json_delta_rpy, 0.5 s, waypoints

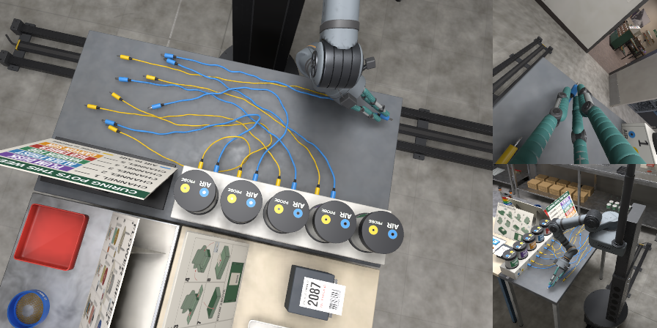R 331 409 61, 15 84 -52, 11 51 86, 18. Base. Camera 773 46 1058, -20 -1 -98, -19 98 3

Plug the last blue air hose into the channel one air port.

{"arm": {"position": {"x": 62.8, "y": 5.7, "z": 29.0}, "rotation": {"roll": -0.1, "pitch": -0.8, "yaw": -32.5}, "grip": 0.00}}
